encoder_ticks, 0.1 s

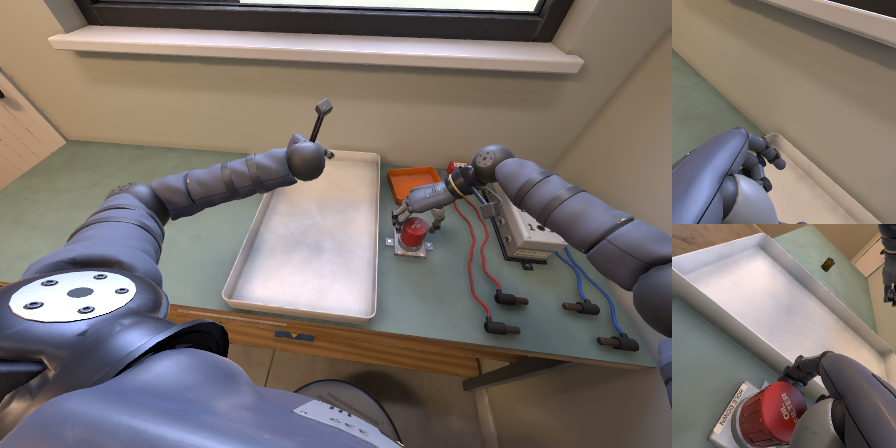R joints 78 13 -88 61 114 -69 -70, 561 24 73, 1 -2 -100, -35 94 -2, 68, tips 16 5 124, 25 89 125, 7 88 125, -10 41 60, -22 41 54. L joints 49 54 -55 114 9 -90 145, 619 328 176, 77 -13 -62, -17 -98 0, 39, tips 15 -10 124, 15 -84 125, 6 -43 74, -10 -40 67, -22 -39 60. Torso joints 711. Base. Head 26 51. Camera 119 33 577, 56 28 -78, 44 -90 0
2937,2199,1050,2741,3344,1262,1247,68,16,5,124,25,89,125,7,88,125,-10,41,60,-22,41,54,2605,2663,1420,3348,2149,1022,3693,39,15,-10,124,15,-84,125,6,-43,74,-10,-40,67,-22,-39,60,711,0,0,2048,2345,2630

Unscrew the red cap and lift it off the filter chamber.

2967,2279,981,2905,3268,1464,1563,67,16,6,125,25,87,126,7,87,126,-9,39,64,-21,40,57,2604,2663,1420,3347,2148,1023,3694,39,15,-9,124,16,-85,125,6,-43,74,-10,-40,67,-21,-39,60,712,0,0,2048,2345,2630
